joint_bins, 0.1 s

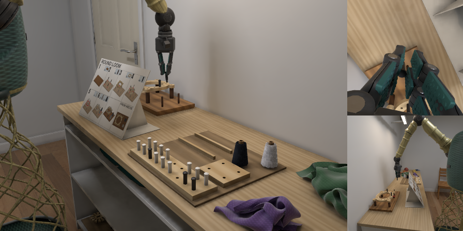R joints 135 -6 -7 106 19 -31 119, 727 -235 231, -1 0 -100, -71 71 1, 13. Torso joints 767. Base. Camera -97 -1460 521, 55 77 -33, 81 -58 -1

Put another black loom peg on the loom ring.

125 124 131 121 129 124 130 16 128 128 128 128
